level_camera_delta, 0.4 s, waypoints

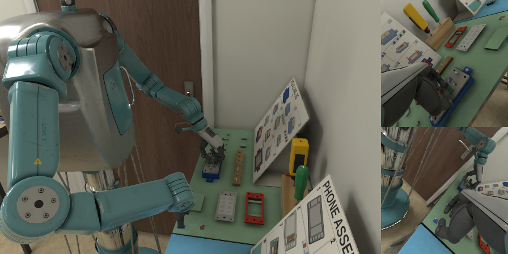R -54 597 593, 0 100 1, 15 -1 99, 7, tips 18 31 107, 18 63 108, 6 43 74. L 49 593 882, -5 100 2, -88 -5 46, 2, tips 18 -34 106, 19 -60 108, 6 -43 74. Base. Camera 624, -3 45 89, 100 6 0

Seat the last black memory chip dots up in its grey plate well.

R500500500500500500501t500500500i499500500m500500500 L498508500500500500501t500500500i500500500m500500499
